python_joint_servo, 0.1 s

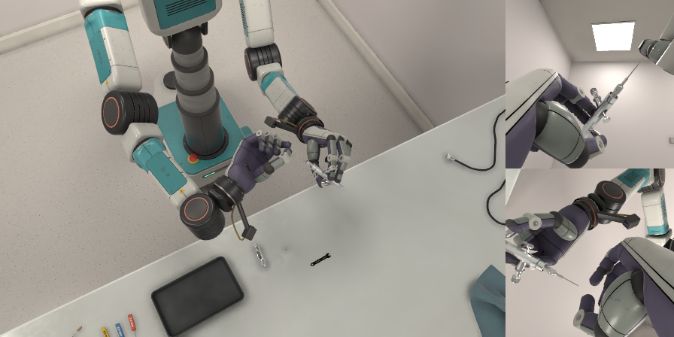R joints 76 13 -38 38 -41 97 -35, 643 -1 1152, 14 84 53, -74 44 -50, 1, tips 17 34 104, 18 63 104, 7 36 87, -8 32 78, -18 32 70. L joints 31 -6 -10 93 -41 -9 75, 710 51 1080, 89 -44 -12, -34 -46 -82, 21, tips 15 -29 122, 23 -65 122, 6 -66 123, -8 -29 64, -17 -31 56. Torso joints 368. Camera 1019 -265 1928, -42 20 -89, 45 89 -1
right.servo_j([1.320, 0.226, -0.659, 0.664, -0.721, 1.699, -0.606])
right.gripper.move(0.001)
right.move_thumb(0.017, 0.034, 0.104)
right.move_index(0.018, 0.063, 0.104)
right.move_middle(0.007, 0.036, 0.087)
right.move_ring(-0.008, 0.032, 0.078)
right.move_little(-0.018, 0.032, 0.070)
left.servo_j([0.550, -0.105, -0.172, 1.619, -0.715, -0.155, 1.306])
left.gripper.move(0.021)
left.move_thumb(0.015, -0.029, 0.122)
left.move_index(0.023, -0.065, 0.122)
left.move_middle(0.006, -0.066, 0.123)
left.move_ring(-0.008, -0.029, 0.064)
left.move_little(-0.017, -0.031, 0.056)
torso.move(0.368)

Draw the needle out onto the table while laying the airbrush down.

right.servo_j([1.353, 0.192, -0.669, 0.571, -0.727, 1.736, -0.629])
right.move_little(-0.018, 0.033, 0.070)
left.gripper.move(0.006)
left.move_thumb(0.018, -0.052, 0.113)
left.move_index(0.023, -0.056, 0.120)
left.move_middle(0.006, -0.055, 0.119)
left.move_ring(-0.008, -0.029, 0.063)
left.move_little(-0.016, -0.031, 0.057)
